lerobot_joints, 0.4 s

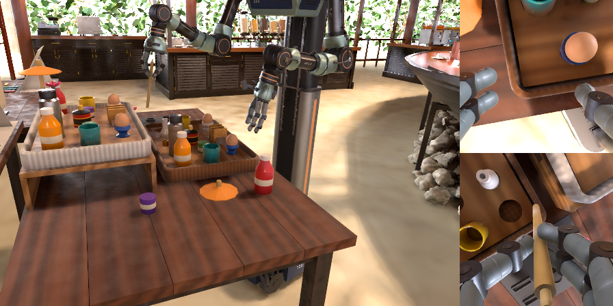R joints 16 2 103 1 -107 45, 531 -245 1036, 21 -1 -98, 69 -70 15, 1, tips 0 -10 145, 12 9 147, -12 7 147. L joints -11 9 112 17 -83 63, 419 237 924, 27 -16 -95, -50 -86 0, 70, tips 0 44 145, 12 -43 147, -12 -43 147. Torso joints 890. Base. Camera 1195 1045 1259, -60 -71 -37, -77 64 3
{"right_j1.pos": 16.3, "right_j2.pos": 1.5, "right_j3.pos": 102.6, "right_j4.pos": 1.2, "right_j5.pos": -106.7, "right_j6.pos": 44.9, "right_grip.pos": 1, "right_thumb_x.pos": 0.0, "right_thumb_y.pos": -10.1, "right_thumb_z.pos": 145.4, "right_index_x.pos": 11.5, "right_index_y.pos": 8.7, "right_index_z.pos": 146.6, "right_middle_x.pos": -11.5, "right_middle_y.pos": 7.2, "right_middle_z.pos": 146.6, "left_j1.pos": -11.5, "left_j2.pos": 8.5, "left_j3.pos": 111.7, "left_j4.pos": 16.6, "left_j5.pos": -83.4, "left_j6.pos": 63.1, "left_grip.pos": 55, "left_thumb_x.pos": 0.0, "left_thumb_y.pos": 43.9, "left_thumb_z.pos": 145.3, "left_index_x.pos": 11.5, "left_index_y.pos": -42.8, "left_index_z.pos": 146.7, "left_middle_x.pos": -11.5, "left_middle_y.pos": -43.0, "left_middle_z.pos": 146.6, "t1.pos": 889.6, "forward.pos": 0.0, "left.pos": 0.0, "turn_left.pos": 0.0}

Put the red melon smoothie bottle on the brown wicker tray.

{"right_j1.pos": 16.4, "right_j2.pos": 2.1, "right_j3.pos": 102.2, "right_j4.pos": 1.9, "right_j5.pos": -106.5, "right_j6.pos": 45.1, "right_grip.pos": 0, "right_thumb_x.pos": 0.0, "right_thumb_y.pos": -6.7, "right_thumb_z.pos": 144.3, "right_index_x.pos": 11.5, "right_index_y.pos": 5.1, "right_index_z.pos": 144.9, "right_middle_x.pos": -11.5, "right_middle_y.pos": 4.8, "right_middle_z.pos": 145.7, "left_j1.pos": -11.3, "left_j2.pos": 7.9, "left_j3.pos": 111.6, "left_j4.pos": 15.9, "left_j5.pos": -83.6, "left_j6.pos": 62.9, "left_grip.pos": 55, "left_thumb_x.pos": 0.0, "left_thumb_y.pos": 44.2, "left_thumb_z.pos": 145.2, "left_index_x.pos": 11.5, "left_index_y.pos": -43.4, "left_index_z.pos": 146.6, "left_middle_x.pos": -11.5, "left_middle_y.pos": -42.8, "left_middle_z.pos": 147.0, "t1.pos": 889.6, "forward.pos": -32.1, "left.pos": 64.2, "turn_left.pos": 10.3}
